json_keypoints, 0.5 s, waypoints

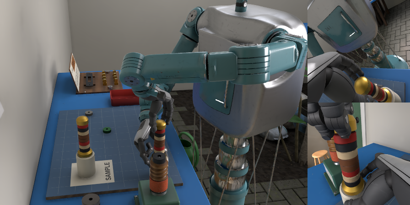R 451 158 79, -20 68 -70, 96 29 0, 34, tips 15 13 124, 15 79 125, 7 45 63. L 449 164 211, 0 1 -100, 86 50 1, 44, tips 16 -17 124, 24 -76 126, 6 -76 125. Base. Camera 868 946 696, -41 -81 -42, -89 45 1
{"right": {"points": [475.2, 75.6, 163.2, 424.9, 149.7, 78.8, 476.4, 165.3, 79.0], "thumb": [14.6, 13.3, 124.3], "index": [15.0, 78.8, 125.2], "middle": [6.6, 45.2, 62.5]}, "left": {"points": [448.7, 162.7, 330.8, 476.6, 179.5, 211.0, 421.6, 147.5, 210.6], "thumb": [15.7, -17.2, 124.2], "index": [24.4, -76.1, 125.9], "middle": [5.9, -75.5, 125.5]}, "base": [0.0, 0.0, 0.000]}

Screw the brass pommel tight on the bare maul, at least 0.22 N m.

{"right": {"points": [475.6, 76.1, 159.9, 431.9, 150.8, 74.6, 468.9, 162.3, 74.4], "thumb": [13.8, 46.1, 116.4], "index": [18.5, 46.9, 117.2], "middle": [6.7, 44.3, 63.3]}, "left": {"points": [449.6, 162.9, 330.7, 449.1, 195.6, 210.8, 449.5, 131.6, 210.5], "thumb": [14.8, -17.8, 124.3], "index": [23.4, -76.2, 124.9], "middle": [5.9, -75.8, 125.5]}, "base": [0.1, 0.2, 0.000]}
